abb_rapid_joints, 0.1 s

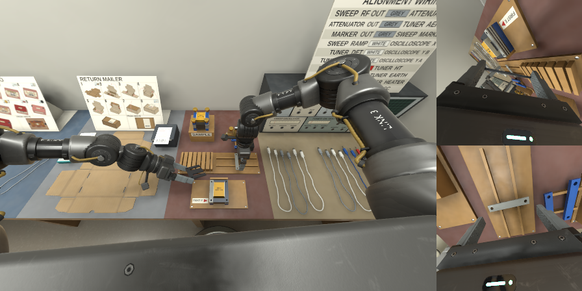R joints 92 16 -121 101 -59 -4 88, 483 -141 60, 0 1 -100, 100 -8 0, 110. L joints 81 47 -118 121 -18 3 -81, 388 104 116, -6 -77 -64, 78 37 -51, 95. Torso joints 784. Base. Head -4 54. Camera 123 -6 670, 58 -4 -81, -8 -100 0
T_ROB_R: MoveAbsJ [91.8,16.0,-121.1,100.8,-59.3,-3.8,87.9], vmax, fine, tool0;
T_ROB_R: g_MoveTo 110.0;
T_ROB_L: MoveAbsJ [81.2,47.0,-118.3,121.0,-17.7,2.9,-81.0], vmax, fine, tool0;
T_ROB_L: g_MoveTo 95.4;
Set_torso [784.0];
Set_base [0.0,0.0,0.0];
Set_head [-4.4,54.1];

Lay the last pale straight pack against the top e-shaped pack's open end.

T_ROB_R: MoveAbsJ [91.9,16.1,-121.0,100.9,-59.4,-3.8,87.9], vmax, fine, tool0;
T_ROB_L: MoveAbsJ [76.6,48.5,-120.3,122.8,-12.5,1.2,-110.2], vmax, fine, tool0;
T_ROB_L: g_MoveTo 83.6;
Set_torso [783.2];
